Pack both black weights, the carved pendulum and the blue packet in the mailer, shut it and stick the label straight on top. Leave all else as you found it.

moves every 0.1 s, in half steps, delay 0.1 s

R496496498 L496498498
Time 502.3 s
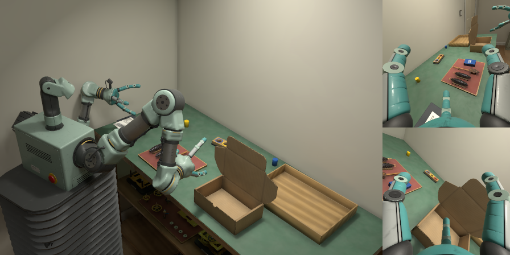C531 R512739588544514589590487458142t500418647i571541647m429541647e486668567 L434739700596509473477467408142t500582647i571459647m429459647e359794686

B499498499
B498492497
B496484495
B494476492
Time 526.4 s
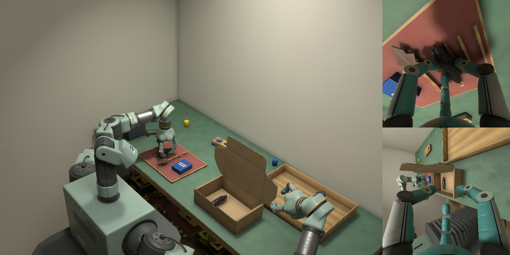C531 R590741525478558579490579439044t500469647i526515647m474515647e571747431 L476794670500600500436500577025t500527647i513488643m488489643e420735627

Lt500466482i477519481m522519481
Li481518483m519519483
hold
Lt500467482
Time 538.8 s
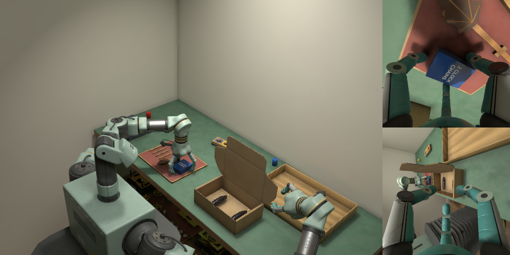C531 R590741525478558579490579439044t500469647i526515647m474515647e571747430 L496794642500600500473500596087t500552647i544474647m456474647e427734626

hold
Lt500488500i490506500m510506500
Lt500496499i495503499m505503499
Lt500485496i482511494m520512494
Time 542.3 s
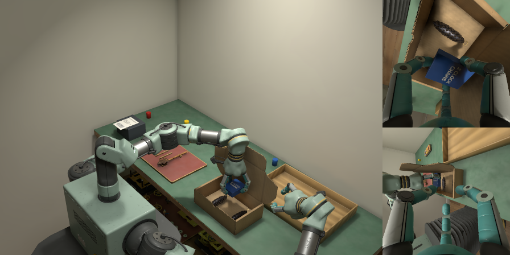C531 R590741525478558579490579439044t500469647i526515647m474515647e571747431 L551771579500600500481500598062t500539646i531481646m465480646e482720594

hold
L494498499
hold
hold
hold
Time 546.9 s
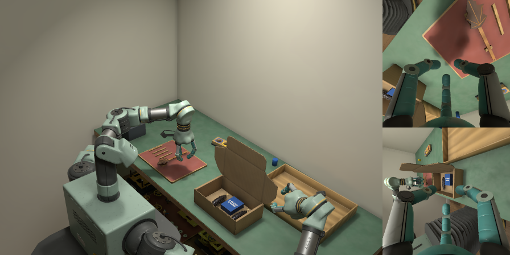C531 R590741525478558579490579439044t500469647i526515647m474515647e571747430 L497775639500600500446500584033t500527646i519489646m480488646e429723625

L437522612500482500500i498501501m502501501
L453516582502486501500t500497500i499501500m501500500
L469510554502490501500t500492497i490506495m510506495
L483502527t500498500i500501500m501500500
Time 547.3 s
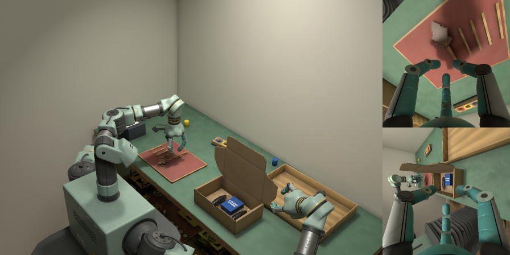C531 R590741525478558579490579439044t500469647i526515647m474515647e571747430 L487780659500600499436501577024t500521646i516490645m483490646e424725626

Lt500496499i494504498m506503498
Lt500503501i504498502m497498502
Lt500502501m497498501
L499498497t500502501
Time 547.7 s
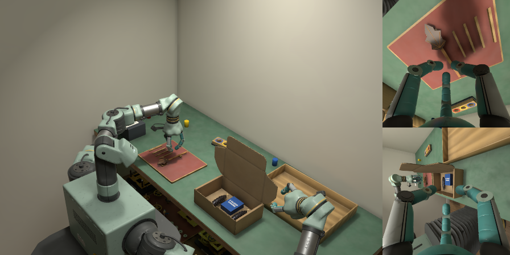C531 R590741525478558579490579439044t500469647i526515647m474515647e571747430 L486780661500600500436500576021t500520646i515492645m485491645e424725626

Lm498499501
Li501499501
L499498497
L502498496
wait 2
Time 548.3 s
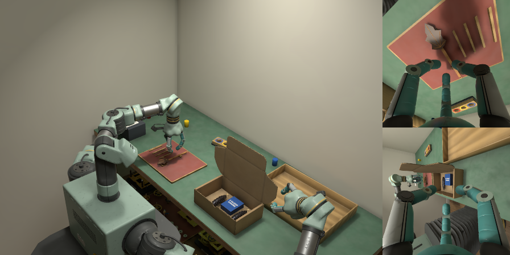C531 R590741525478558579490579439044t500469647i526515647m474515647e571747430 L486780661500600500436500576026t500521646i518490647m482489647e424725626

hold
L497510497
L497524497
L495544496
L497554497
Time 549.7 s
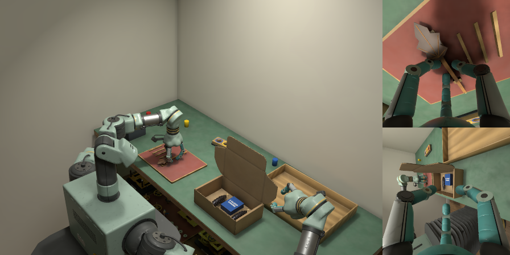C531 R590741525478558579490579439044t500469647i526515647m474515647e571747430 L486795660500600500436500576026t500521646i518490647m482489647e423734626

L498498499t500495500i495503500m505503500
Lt500495500i495503500m505503500
Lt500495500i495503500m505503500
Lt500497500i495503500m505503500
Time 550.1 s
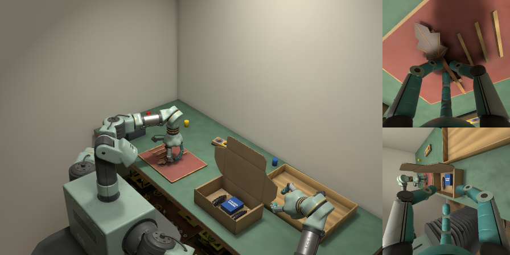C531 R590741525478558579490579439044t500469647i526515647m474515647e571747430 L486795660500600500436500576015t500515647i513492647m487492647e423734626

Lt500501499i499501499m505503499
Lt500501499m506504499
Lm504503499
Lt500486494i484509491m513508491
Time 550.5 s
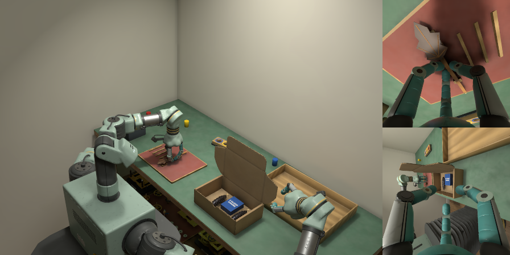C531 R590741525478558579490579439044t500469647i526515647m474515647e571747430 L486795660500600500436500576010t500516647i510494647m492494647e424734626

Lt500474486i472517479m525515479
Lt500468479i466520469m531520468
Li468520469m531520468
hold
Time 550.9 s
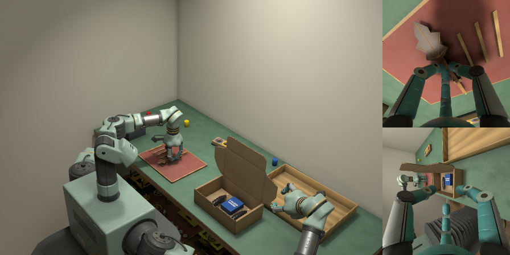C531 R590741525478558579490579439044t500469647i526515647m474515647e571747430 L486795660500600500436500576002t500513646i505495644m495496645e423734626

Lt500471480
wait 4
L498496499
hold
hold
L498484499
L497468497
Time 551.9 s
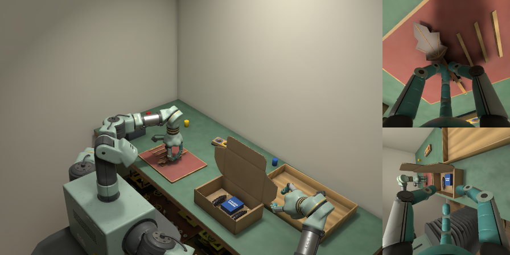C531 R590741525478558579490579439044t500469647i526515647m474515647e571747430 L486795660500600500436500576002t500513646i505496644m495496645e424734626

L499444493500504500500
L504428482500512500500
L514426456500530500500
L525438426500548500500
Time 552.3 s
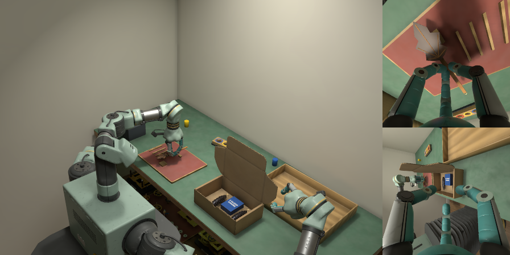C531 R590741525478558579490579439044t500469647i526515647m474515647e571747430 L486785659500600500439500579002t500513646i505496644m495496645e423729626

L535452400500566500500
L541460387500576500500
L545464380500580500500
L547466379500580500500
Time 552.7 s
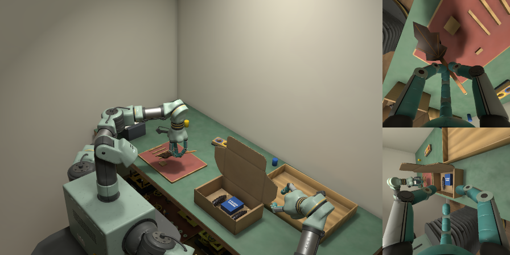C531 R590741525478558579490579439044t500469647i526515647m474515647e571747430 L493777641500600500475500597002t500513646i505496644m495496645e423723626

L553468379500578500500
L562472381500574500500
L577480381497566501500
L590486385497560501500
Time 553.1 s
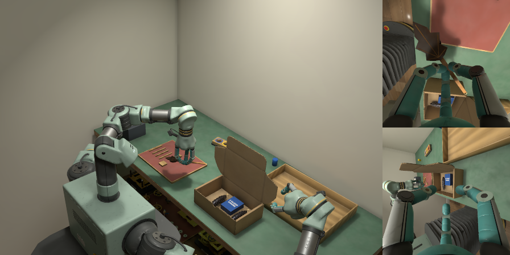C531 R590741525478558579490579439044t500469647i526515647m474515647e571747430 L503772620500600501522499598002t500513646i505496644m495496645e431719624

L606494386498554499500
L614498387500550500500
L621500386500548500500
L622502389500544500500
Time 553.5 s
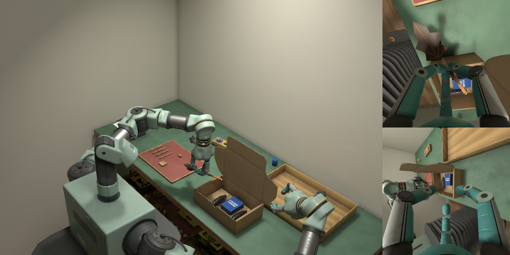C531 R590741525478558579490579439044t500469647i526515647m474515647e571747430 L523771600499600500553500585002t500513646i505496644m495496645e451716617

L615502399499540497500
L601502410499536497500
L572500434499526497500
L547500456501518498500
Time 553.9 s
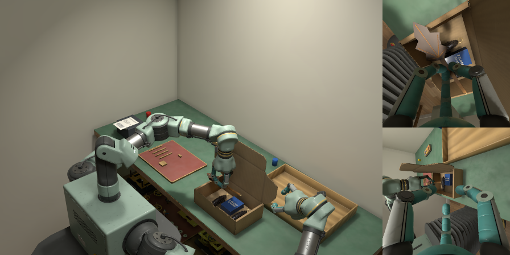C531 R590741525478558579490579439044t500469647i526515647m474515647e571747430 L543772582499600500572501569002t500513646i505496644m495496645e473715603

L521498479
L506498492501504498500
hold
hold
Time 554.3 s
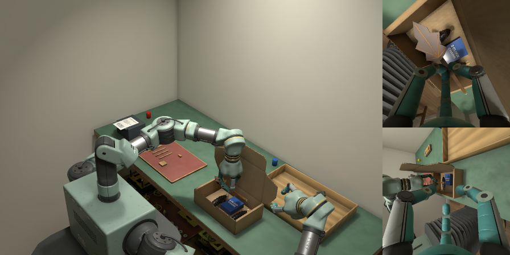C531 R590741525478558579490579439044t500469647i526515647m474515647e571747430 L548772578500600501576500565002t500513646i505496644m495496645e479715596

hold
hold
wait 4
L496516500
L496536500
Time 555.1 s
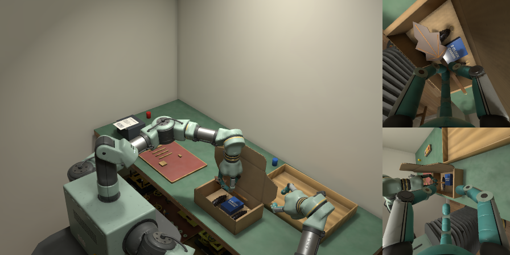C531 R590741525478558579490579439044t500469647i526515647m474515647e571747430 L548772578500600501576500565002t500513646i505496644m495496645e479715597

L496564500
L497576503
L497574501
L497560501498500499500
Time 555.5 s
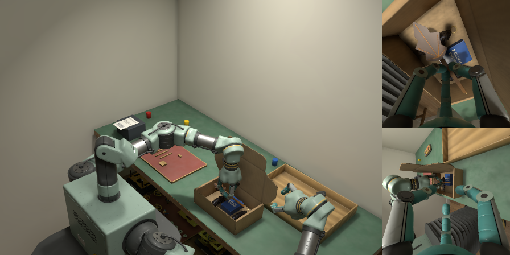C531 R590741525478558579490579439044t500469647i526515647m474515647e571747430 L548783578500600500576500565002t500513646i505496644m495496645e479721598

L498538499
L496522500t500477486i475516479m525516478
Lt500492496i491506494m510506494
Lt500501500i501500500m499500500
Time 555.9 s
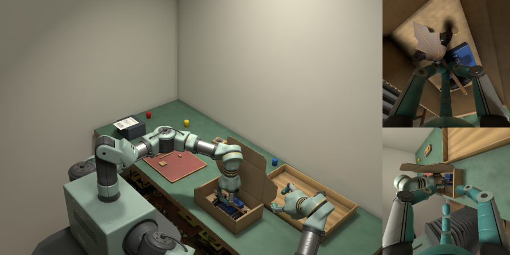C531 R590741525478558579490579439044t500469647i526515647m474515647e571747430 L548791578500600500576500565003t500514646i505495645m495495645e479727598

Lt500502500i501499500m498499500
L498498499t500503499i502499499m498499499
Lt500503499i503499499m497499499
Lt500505500i507497501m493497500
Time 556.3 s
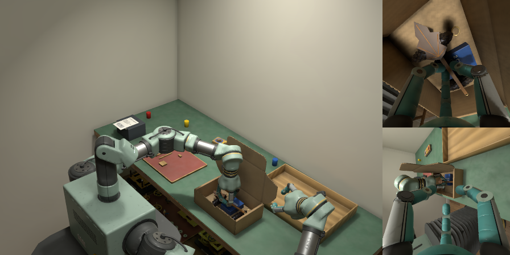C531 R590741525478558579490579439044t500469647i526515647m474515647e571747430 L548791578500600500576500565009t500517646i508494644m492494645e480727598

Li507497502m492497501
Lt500502501i506498502
Lt500501501i504499501
hold
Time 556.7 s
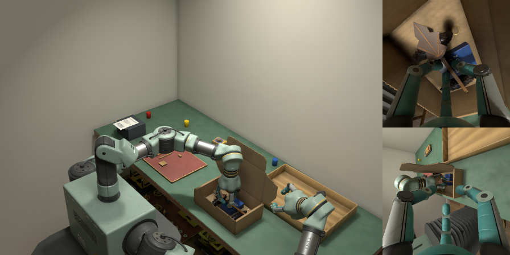C531 R590741525478558579490579439044t500469647i526515647m474515647e571747430 L548791578500600500576500565021t500520646i514491646m485491646e480727598

hold
R496490500t500504499i496498499m503498499 L494480499
R496482500t500508497i490494496m510494496 L493458497
R496470500t500506500i495497500m504497500 L489422495t500499500
R497462503i498498501m502498501 L484398497499502497500
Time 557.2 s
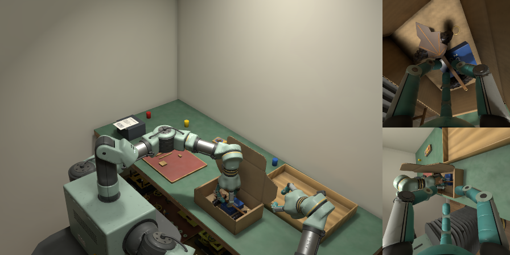C531 R590740525478558579490579439036t500473646i522513646m478513646e571746431 L547788578500600500576500565023t500521647i516491646m484491646e479726598

R491456516498504504500t500502501i499499502m501499502 L468392516498506490500
R486454531495508511500t500503499i496498499m504498499 L449404538496514480500i501499500m499499500
R478454556492514518500t500512495i485492493m515492493 L424430573495522467500
R473454573489518524500t500503499i495497498m504498498 L404450599493530457500t500501500i502499500m498499500
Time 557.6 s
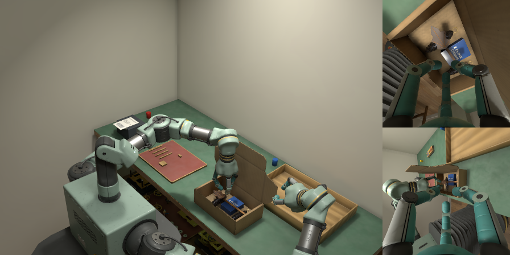C531 R589733527478558579487578439028t500477646i519511647m481511646e572743434 L543771580505600499578496562022t500520647i516491646m484491646e473715603

R470454583487520527500t500507498i491494496m509495496 L392464615492532450500
R469454582487522527500t500495503i508504504m493504504 L393468618490534449500
R470458585487522529500 L406468617489536447500
R469464587487524529500 L425472615489538447500
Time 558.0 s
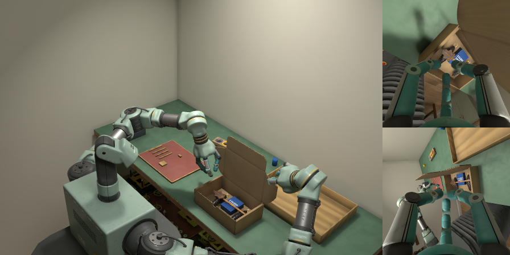C531 R585726541478560577468570436011t500484644i510506643m489506643e575737448 L527763599532594491584475548025t500521647i518490646m482490646e441720622

R468474598486524531500 L463478613490538445500
R466482603486524531500 L500484610489538442500
R466490603487524529500e486484606 L533490601491536443500
R468494593488522525500 L547494590493532448500
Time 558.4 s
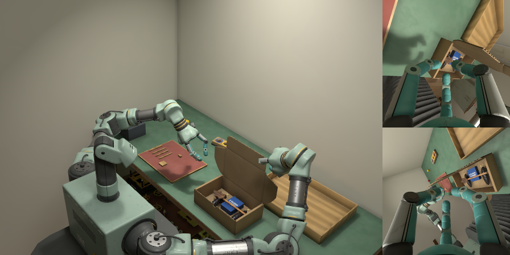C531 R578720560477563574444554437026t500479647i518510647m482510646e574730469 L520758621560575472579446528026t500521647i518489646m482490646e417733627

R474496570493516521500 L545494565496524461500
R484496545496510514500 L533494539497518472500
R492496518499506506500 L515494516
R496496505 L505496503
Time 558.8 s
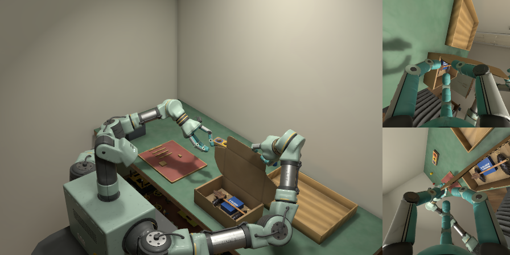C531 R574720572476564573433543440026t500479647i518510647m482510647e572729478 L527758632570559461569431520026t500521647i518489646m482490646e422738626

R497496497500502500500
hold
hold
hold
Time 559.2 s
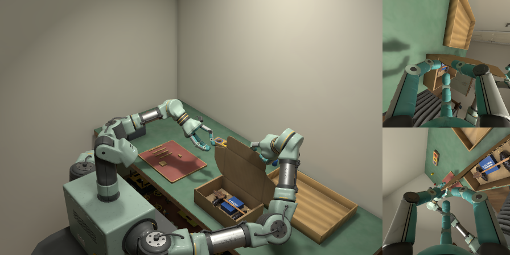C531 R574720573477564573431542441026t500479647i518510647m482510647e572729479 L528757632571558460568429519026t500521647i518489646m482490646e423738626

hold
R499498497 L500496496
R500498496 L501496494
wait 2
R499498497
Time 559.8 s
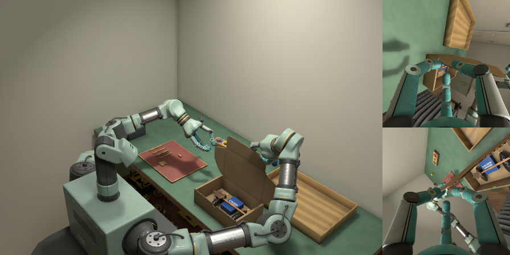C531 R574720573477564573432543441026t500479647i518510647m482510647e572729479 L528757632571558460568429519026t500521647i518489646m482490646e423738626

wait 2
R497506501
R495518506
R491534514
R489546519
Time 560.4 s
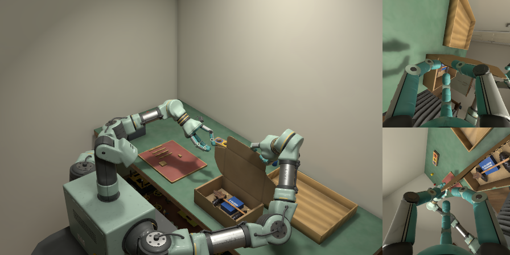C531 R574722573477564573432543441026t500479647i518510647m482510647e572729479 L528757632571558460568429519026t500521647i518489646m482490646e423738626

R487542518
R490534513
R493516506
hold
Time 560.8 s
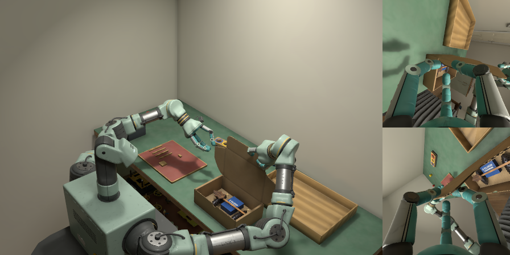C531 R572730577477564573432542441026t500479647i518510647m482510647e571736481 L528757632571558460568429519026t500521647i518489646m482490646e423738626

hold
Rt500504500i496498500m503498500
Rt500505500m504498500
Rt500505500i495498500m504497500
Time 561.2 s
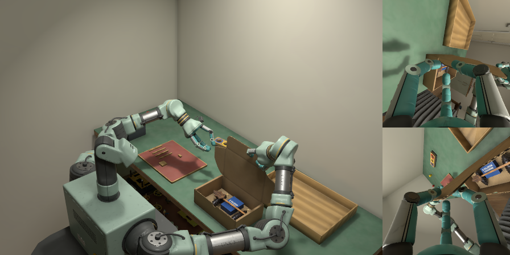C531 R572730577477564573432542441022t500481647i517510647m483510647e571736481 L528757632571558460568429519026t500521647i518489646m482490646e423738626

Rt500505500i495497500m504497500
Rt500505500i495497500m504497500
Rt500500499i495497500m505498500
Rt500499499i495496499m505498500
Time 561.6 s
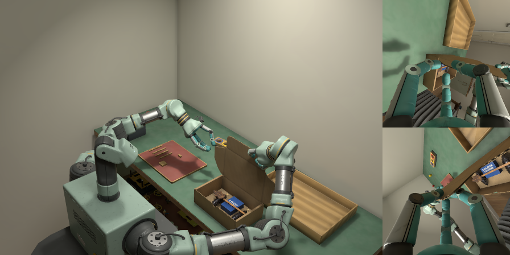C531 R572730577477564573432542441012t500486647i512508647m488506647e571736481 L528757632571558460568429519026t500521647i518489646m482490646e423738626

Ri494495499m505498500
Ri495495499m505497500
Ri495496500m505497500
Rt500511495i487491491m513492491
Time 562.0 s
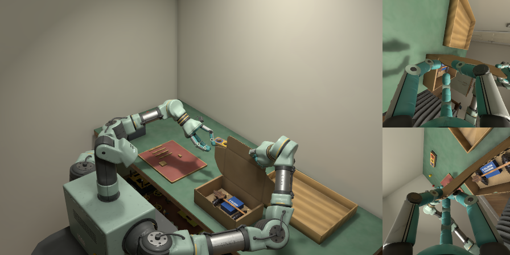C531 R572730577477564573432542441006t500483647i507505648m493504647e571736481 L528757632571558460568429519026t500521647i518489646m482490646e423738626

Rt500523487i474484477m526485477
Rt500530480i466479463m534482464
Ri468480466m533484467
Rt500529481i468480466m533483467
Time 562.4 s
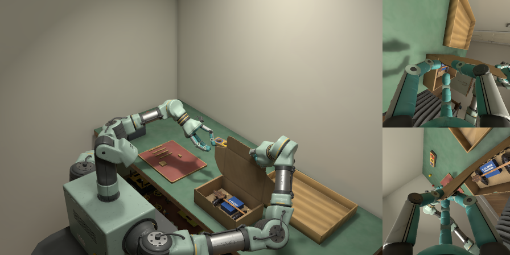C531 R572730577476564573432542440000t500487645i504504645m495501645e571736481 L528757632571558460568429519026t500521647i518489646m482490646e423738626

R499496497502502501500t500528481
hold
hold
R493498490505502494500
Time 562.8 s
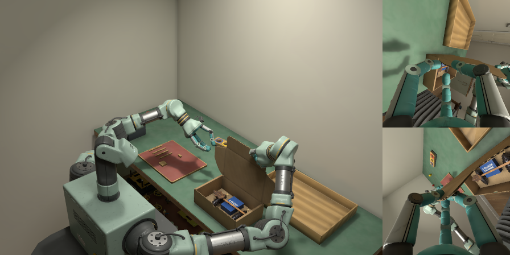C531 R572730577476564573431542441000t500487645i504504645m495501645e571736481 L528757632571558460568429519026t500521647i518489646m482490646e423738626

R484500482511502485500
R473506472520502476500
R465512466527502471500
R463524465531502466500
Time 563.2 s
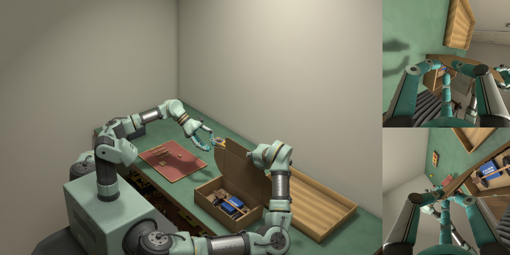C531 R569731575482561578436552444000t500487645i504504645m495501645e572740477 L528757632571558460568429519026t500521647i518489646m482490646e423738626

R465534466531502466500e495592449
R471546471529502465500
R479558479529502465500
R488570488529502465500i469482468
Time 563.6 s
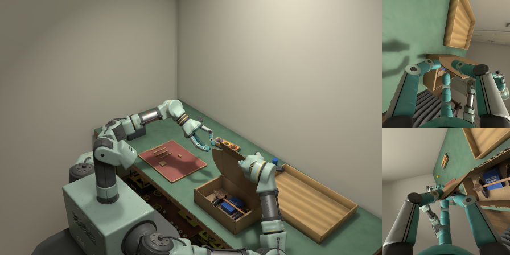C531 R563734569494546589450575458000t500486646i503501645m494499645e571754468 L528757632571558460568429519026t500521647i518489646m482490646e424739626

R494576493528502467500t500529481
R502572496528502467500
R504566500527502466500
R509560504525502470500t500527483
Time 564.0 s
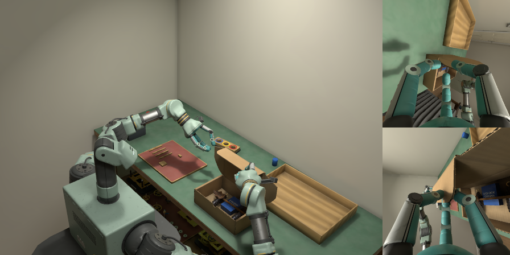C531 R562745568503529596468591474000t500488644i505499645m496502645e567770459 L528758632571558460568429519026t500521647i518489646m482490646e424739626

R513552506521502474500t500521488i473487477m525485477
R514538504513500486500t500507497i489495494m509493494
R510526502t500499500i500501500m498498500
Rt500499499i500502499m496499500
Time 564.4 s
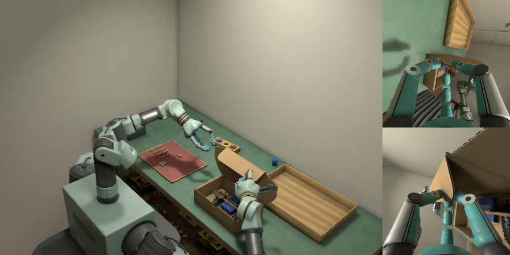C531 R563751570507515599483598486002t500486645i507499646m499506645e560783455 L528757632571558460568429519026t500521647i518489646m482490646e424739626

Rt500499499i501503499m495499500
Rt500499499i502503499m495499500
Rt500494500i510509501m488504501
Rt500492500i509509501m489505501
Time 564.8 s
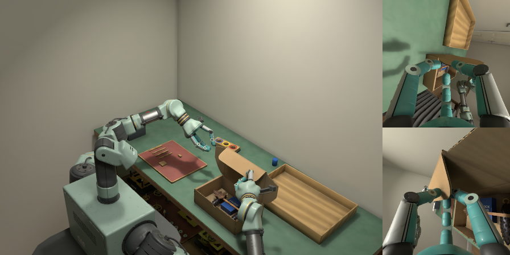C531 R563752570507515599482597486009t500480646i509501645m493505645e559783454 L528757632571558460568429519026t500521647i518489646m482490646e424739626

Rt500493500
Rt500496501m495502501
Rt500499500i502502500
Rt500501500
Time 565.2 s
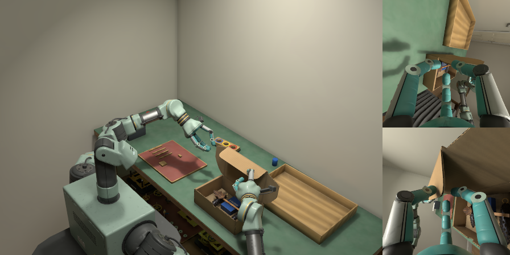C531 R564752570507516599482597486031t500470647i517509646m483510646e559783454 L528757632571558460568429519026t500521647i518489646m482490646e424739626

Rt500503500
Rt500504500
Rt500505499
Rt500506499
hold
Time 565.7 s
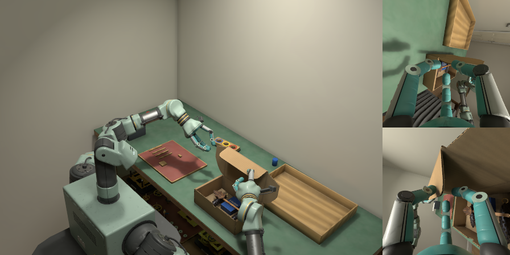C531 R564752570507516599482597486032t500470647i518510646m482510647e559783454 L528757632571558460568429519026t500521647i518489646m482490646e424739626

Rt500506499
hold
Rt500505499
hold
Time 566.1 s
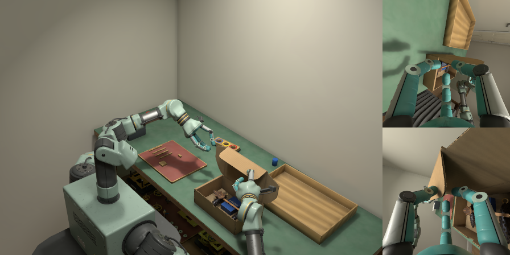C531 R564752570507516598482597486030t500473647i518510646m482510647e559783454 L528757632571558460568429519026t500521647i518489646m482490646e424739626

hold
hold
Rt500504498
hold
